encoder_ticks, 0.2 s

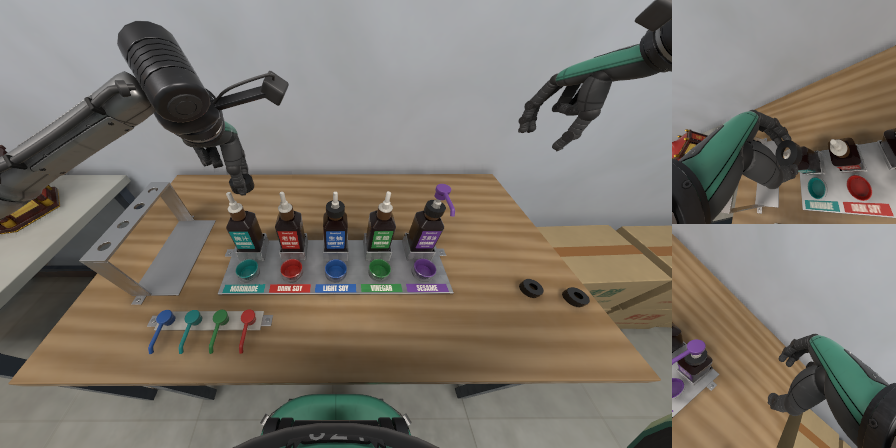R joints 132 77 -107 99 94 -70 11, 518 -373 334, 0 0 -100, 98 20 0, 52, tips 15 13 124, 24 80 126, 6 80 126, -10 40 66, -21 39 59. L joints 76 50 -55 123 51 -107 75, 479 181 261, -1 -1 -100, -94 -34 1, 33, tips 15 -21 125, 24 -69 125, 7 -69 125, -10 -42 56, -22 -41 51. Torso joints 265. Base. Head 0 41. Camera 128 0 518, 68 0 -73, 0 -100 0
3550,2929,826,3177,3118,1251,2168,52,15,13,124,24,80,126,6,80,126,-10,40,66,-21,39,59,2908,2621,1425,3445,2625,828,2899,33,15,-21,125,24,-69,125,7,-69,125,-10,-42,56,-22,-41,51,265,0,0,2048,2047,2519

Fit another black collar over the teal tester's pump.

3551,2929,827,3177,3119,1249,2168,52,15,13,124,24,80,126,6,81,126,-10,40,66,-21,39,59,2913,2647,1408,3406,2604,822,2933,18,19,-60,109,21,-48,119,6,-50,117,-11,-42,56,-21,-40,52,264,0,0,2048,2047,2519
